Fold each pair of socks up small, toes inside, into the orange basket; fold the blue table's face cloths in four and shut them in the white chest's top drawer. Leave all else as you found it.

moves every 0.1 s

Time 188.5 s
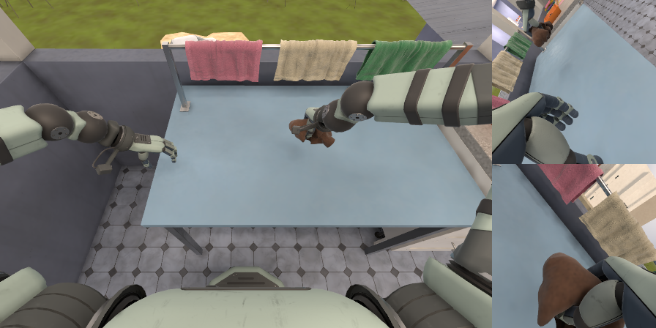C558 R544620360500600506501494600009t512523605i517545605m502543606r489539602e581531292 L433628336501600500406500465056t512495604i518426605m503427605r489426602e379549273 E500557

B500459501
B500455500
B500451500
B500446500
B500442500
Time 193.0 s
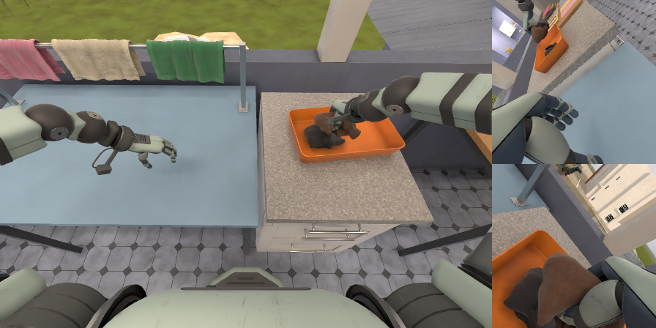C558 R567620368500600506498494600009t512523605i517546605m502543606r489539602e593536286 L433628336500600500406500465056t512495604i518426605m503427605r489426602e381549273 E500557

R537500512501498500500
R536500512
R536500512500499500500
R535500512500499500500
R534500512500498499500
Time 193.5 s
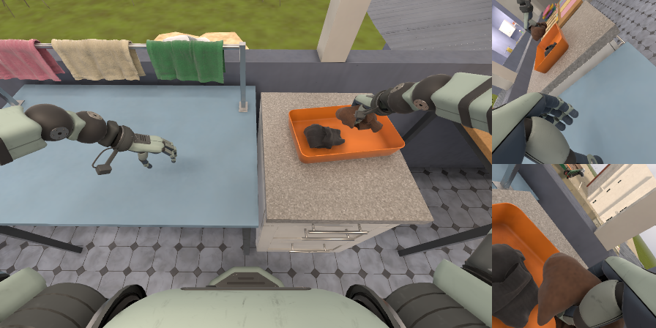C558 R586620375500600506495494600009t512523605i517546605m502543606r489539602e598540285 L433628336500600500406500465056t512495604i518426605m503427605r489426602e380549273 E500557

R532502512
R532509512500499500500
R532517512500499500500
R526523509
R516526505501499500500
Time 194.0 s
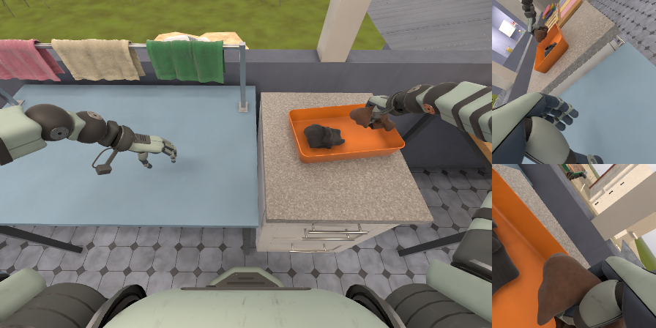C558 R601629381500600506493494600009t512523605i517546605m502543606r489539602e598549289 L433628336500600500406500465056t512495604i518426605m503427605r489426602e380549273 E500557

R507527501
R503526499
R501525499
R500523499500500500500
R499513499
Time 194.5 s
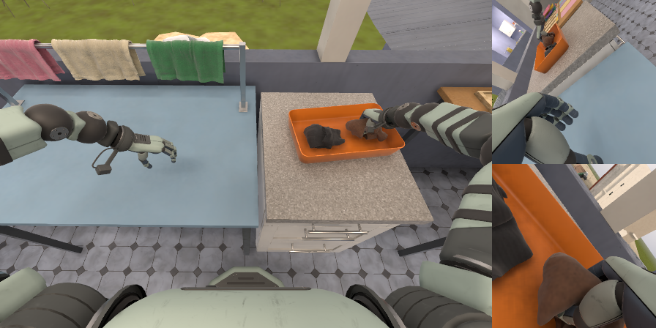C558 R603642382500600506492494600009t512523605i517546605m502543606r489539602e597559293 L433628336500600500406500465056t512495604i518426605m503427605r489426602e380549273 E500557

hold
R499499498
Re501504500
hold
hold
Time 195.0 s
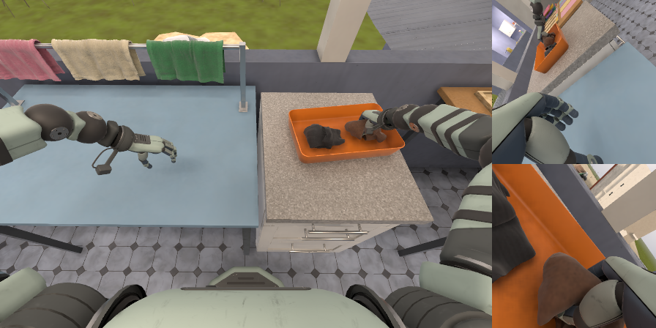C558 R603643382500600506492494599009t512523605i517546605m502543606r489539602e598560293 L433628336500600500406500465056t512495604i518426605m503427605r489426602e380549273 E500557

hold
R500500499
R500501499
R500503499
R500504499
